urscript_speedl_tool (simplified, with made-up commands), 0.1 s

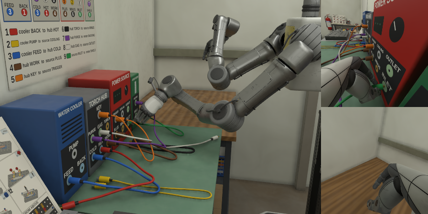R 264 214 1842, -41 91 -12, -21 3 98, 18, tips 15 27 134, 16 75 136, 7 47 80, -11 43 71. L -114 438 1331, -61 77 16, 22 -3 97, 2, tips 17 -38 134, 17 -64 136, 7 -49 67, -11 -47 60. Base. Camera 507, 0 27 96, 100 0 0

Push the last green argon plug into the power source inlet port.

right: speedl(in_tool([0.000, 0.000, 0.000, 0.00, 0.00, 0.00]), a=5)
right: rq_move(212)
right: set_thumb([0.000, 0.000, 0.000])
right: set_index([0.000, 0.000, 0.000])
right: set_middle([0.000, 0.000, 0.000])
right: set_ring([0.000, 0.000, 0.000])
left: speedl(in_tool([0.000, 0.000, 0.000, 0.00, 0.00, 0.00]), a=5)
left: rq_move(248)
left: set_thumb([-0.002, 0.013, 0.002])
left: set_index([0.000, 0.000, 0.000])
left: set_middle([0.000, 0.000, 0.000])
left: set_ring([0.000, 0.000, 0.000])
set_base([0.000, 0.000, 0.00])
